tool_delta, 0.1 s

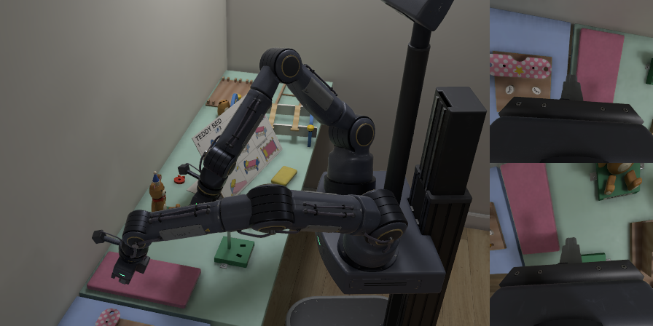R -142 1068 1249, -35 94 -2, 30 13 94, 0. L -308 1078 1045, -31 93 21, 25 -14 96, 0. Base. Camera 1191, 0 57 82, 100 0 0

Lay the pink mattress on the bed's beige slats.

R507470513502501495500 L500500500500500500500 B500500500
